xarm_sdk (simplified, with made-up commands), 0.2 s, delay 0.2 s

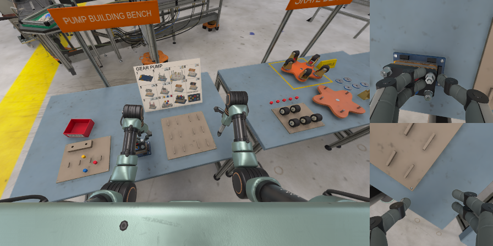R 523 -213 121, 0 0 -100, 81 -59 0, 69, tips 0 -44 146, 12 43 147, -12 43 146. L 477 238 83, -3 10 -99, 27 -96 -10, 18, tips 0 18 146, 12 -17 146, -12 -17 146. Base. Head 0 56. Camera 125 0 777, 55 0 -83, 0 -100 0
right.set_servo_cartesian([523.2, -213.3, 121.2, -180.0, -0.3, 54.2])
right.set_gripper_position(467)
right.move_thumb(0.0, -43.8, 145.8)
right.move_index(11.5, 42.5, 146.5)
right.move_middle(-11.5, 42.5, 146.4)
left.set_servo_cartesian([477.2, 238.0, 83.3, -174.2, 0.0, 15.7])
left.set_gripper_position(122)
left.move_thumb(0.0, 18.3, 145.6)
left.move_index(11.5, -17.1, 146.4)
left.move_middle(-11.5, -16.8, 146.3)
base.move(0.0, 0.0, 0.0)
head.move(-0.1, 56.2)

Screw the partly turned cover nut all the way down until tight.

right.set_servo_cartesian([523.1, -213.3, 121.3, -180.0, -0.3, 54.2])
right.move_thumb(0.0, -43.8, 145.9)
right.move_index(11.5, 42.9, 146.5)
right.move_middle(-11.5, 42.9, 146.4)
left.set_servo_cartesian([478.1, 235.8, 83.5, -174.2, 0.0, 15.7])
left.move_thumb(0.0, 18.7, 144.9)
left.move_index(11.5, -17.0, 146.4)
left.move_middle(-11.5, -16.6, 146.3)
base.move(0.0, -0.1, 0.0)
head.move(0.1, 56.2)
